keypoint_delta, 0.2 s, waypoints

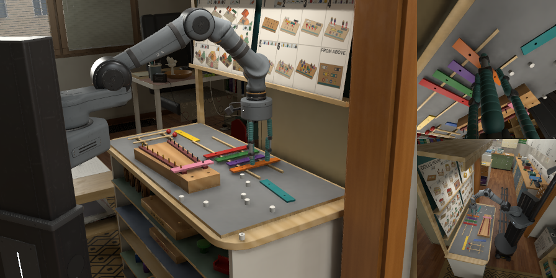R 137 535 1441, 0 100 0, 49 0 -87, 53. Base. Camera 586, -1 31 95, 100 4 0

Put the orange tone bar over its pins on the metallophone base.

R500500500500500500500500500 B500500500
